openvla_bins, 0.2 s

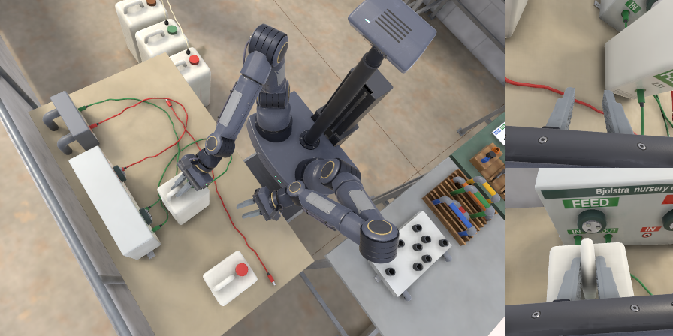R -245 73 1027, -67 63 40, -62 -77 17, 16. L -35 157 1153, -87 31 38, -44 -84 -32, 34. Base. Camera 1238, 15 -33 -93

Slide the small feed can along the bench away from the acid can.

124 123 131 128 128 128 0 128 128 128 128 128 128 79 128 128 128
